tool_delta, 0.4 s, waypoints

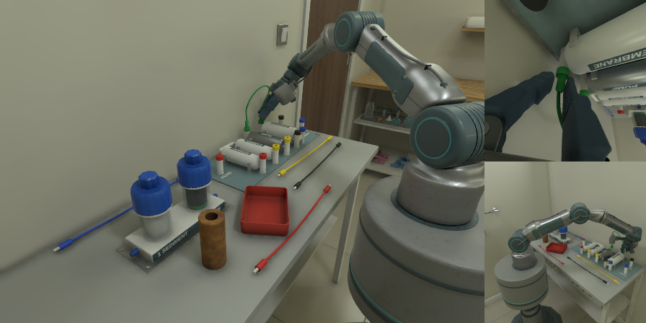R 84 414 1217, -59 80 -14, 14 -7 -99, 20. Base. Camera 508, 0 46 89, 100 0 0

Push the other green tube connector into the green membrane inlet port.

R503500494500500500504 B500500500
